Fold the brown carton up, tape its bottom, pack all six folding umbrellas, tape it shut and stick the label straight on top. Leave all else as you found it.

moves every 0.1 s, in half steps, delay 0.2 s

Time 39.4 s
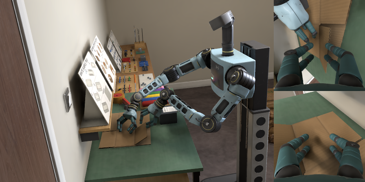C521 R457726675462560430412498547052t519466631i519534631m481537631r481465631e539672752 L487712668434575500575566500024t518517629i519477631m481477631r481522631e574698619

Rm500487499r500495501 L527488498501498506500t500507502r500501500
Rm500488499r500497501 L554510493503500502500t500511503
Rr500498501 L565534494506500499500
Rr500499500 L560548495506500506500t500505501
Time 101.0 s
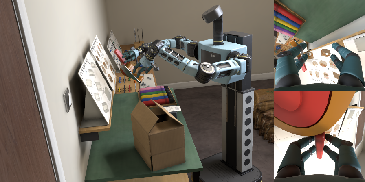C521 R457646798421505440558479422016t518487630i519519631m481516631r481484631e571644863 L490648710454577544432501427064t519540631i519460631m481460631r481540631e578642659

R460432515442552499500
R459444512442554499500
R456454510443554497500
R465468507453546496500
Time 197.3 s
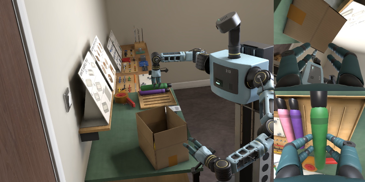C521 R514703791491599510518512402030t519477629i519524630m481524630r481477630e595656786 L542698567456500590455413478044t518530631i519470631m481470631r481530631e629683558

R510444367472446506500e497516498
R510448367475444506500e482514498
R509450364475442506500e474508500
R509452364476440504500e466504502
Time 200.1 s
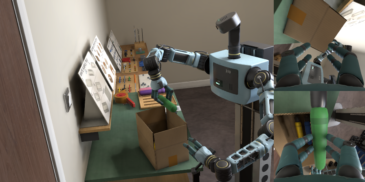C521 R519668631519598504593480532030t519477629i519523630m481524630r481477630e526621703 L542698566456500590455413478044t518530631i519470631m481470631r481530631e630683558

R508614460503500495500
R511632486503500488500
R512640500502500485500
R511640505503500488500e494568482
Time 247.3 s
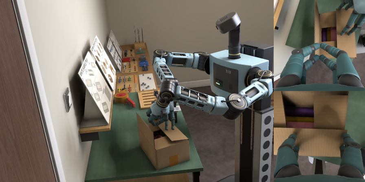C521 R516700634478597492464500593112t519434631i519567631m481567631r481433631e521632714 L499672588464584541592524531000t519509630i519495629m481493629r481507629e591653570

Lt500489494i500517490m500517489r500483490
Lt500496498i500507496m500507496r500493496
L502500501t500503501i500497501m500498501r500503501
Lt500503501m500498501
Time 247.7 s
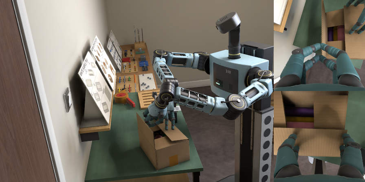C521 R516700634478597492464500593112t519434631i519567631m481566631r481433631e522632714 L498673588461583540591528531000t519508629i519496628m481494628r481506628e591653569

Li500498501m500498501r500502501
Lt500497499i500505498m500505498r500494498
Rm500498500 Lt500487494i500517490m500518489r500482490
Lt500481489i500526482m500526481r500474482
Lt500486492i500520487m500521486r500479486
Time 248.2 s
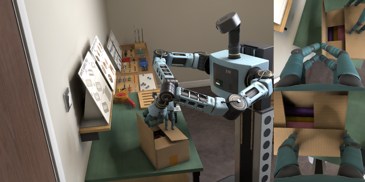C521 R516700634478597492464500593112t519434631i519567631m481566631r481433631e522632714 L498673588461583540591528531000t519508629i519496628m481494628r481506628e591654569

Rr500503501 Lt500493497i500511494m500511494r500489494
Rm500498501 Lt500500501i500501500m500502500r500498500
Lt500504502i500496502m500497502r500504502
Lm500497501
hold
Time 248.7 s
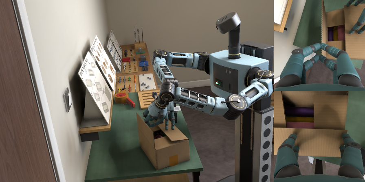C521 R516700634478597492464500593112t519434631i519567631m481566631r481434631e521632714 L498673588461583540591528531000t519509629i519495628m481493629r481507628e591654569

L502502501t500493497i500509495m500510495r500490495
L502516501t500484492i500522487m500522487r500478487
L502532501t500481489i500526482m500527482r500473482
Rm500497502 L502534501t500489494i500517490m500518490r500482490
L503526502t500496498i500507496m500508496r500492496
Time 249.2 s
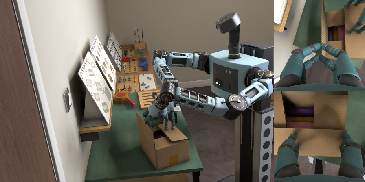C521 R516700634478597492464500593112t519434631i519567631m481566631r481434631e521632714 L498674588461583540591528531000t519507628i519497627m481495628r481505628e592655569

L508514505t500503501i500497501m500498501r500502501
L518508509t500503501i500496501m500497501r500503501
Rr500503502 L534508514i500497502
L548512518t500497499i500504499m500504498r500496498e538526469
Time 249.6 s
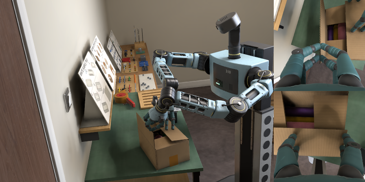C521 R516700634478597492464500593112t519434631i519567631m481566631r481434631e522632714 L499678588461583540591528531000t519509629i519495628m481493628r481507628e593657568

L559520523t500494498i500508497m500509496r500492496e546530465
Rm500497501 L562530525t500493498i500510496m500512495r500490496
Rr500503501 L561544526t500496499i500505498m500509497r500495499
L556556523t500500501i500499501m500503501r500502502
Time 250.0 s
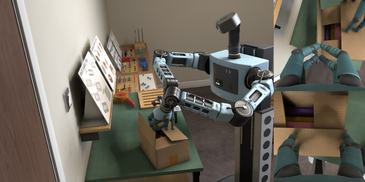C521 R516699634478597492464500593112t519434631i519567631m481566631r481434632e521632714 L507680591460583539590529531000t519508629i519496628m481492629r481504627e600662563

L548568521t500501501m500502501
L539576517m500500501
Rm500497500r500503500 L527578514t500497499i500504498m500503499r500495498
L521576511m500504499
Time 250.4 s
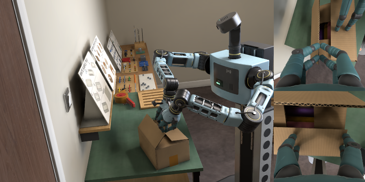C521 R516699634477597491464500593112t519434631i519567631m481566631r481434632e521632714 L515687594460583539590529531000t519509630i519494629m481494629r481507629e608669559

L512558507m500505499r500493498
Lt500499500i500501500m500502501r500496499
hold
Rm500499501r500499500 Lm500502500r500498500
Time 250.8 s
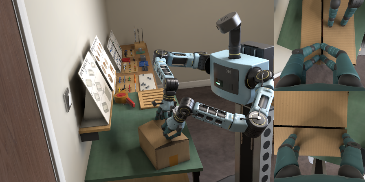C521 R516700634478597491464500593112t519434631i519567631m481565631r481436631e521632714 L518698595460583539591528531000t519508630i519495629m481494629r481507629e612673559

Rm500501500r500498500
Rm500502500 Lt500495498i500509496m500509496r500491497
R500488500t500512500i500488500m500488500r500512500 L494496501t500498498i500505497m500505497r500495498
R500470500m500488500r500512500 L485480498t500513501i500488502m500489501r500512502
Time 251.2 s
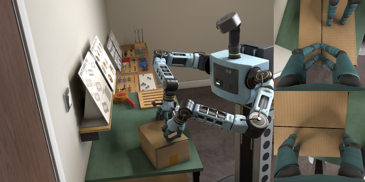C521 R516700634478597491464500593112t519434631i519567631m481565631r481435631e521632714 L518698595461583539591528531000t519508630i519495629m481493630r481506629e612673559

R500450500t500511500i500489500m500489500r500511500 L478464493t500527502i500469503m500470502r500530503
R501440503t500511499i500490499m500490499r500510499 L472454492t500530502i500464502m500465502r500533502
R501434503t500511500i500490500m500489500r500510500 L476442492t500522500r500534500
R503428502t500505500i500490500m500496500r500509500 L483426497t500510499i500486499m500486499r500530498
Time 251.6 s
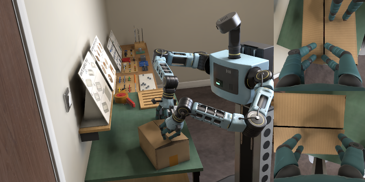C521 R516694634478597491464500593088t519449631i519553632m481552631r481448632e522630715 L515694594461583540591528531042t519531632i519473632m481472632r481522631e609671560

R503420502t500504500i500496500m500496500r500504500 L492408497m500495499r500525498
R503412502i500496500m500497500r500503500e512462500 L497396501r500520498
R502424501t500505500i500495500m500494500r500505500 L500408500m500501500
R503450499t500501500i500498500m500498500r500501500 L500440500i500501500m500501500r500497501
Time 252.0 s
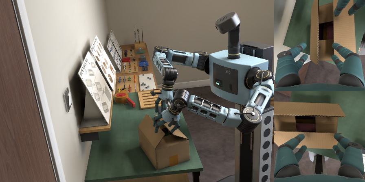C521 R516680635478597491464500593072t519456631i519545631m481545631r481456631e523625716 L513678593461583540591528531066t519541631i519459631m481458631r481551629e604665560

R502478501t500505500i500493500m500493500r500507500 L502472501r500489502
Rt500499500i500501500m500501500r500499500 Lt500499500m500501500r500488502
Lr500491501
hold
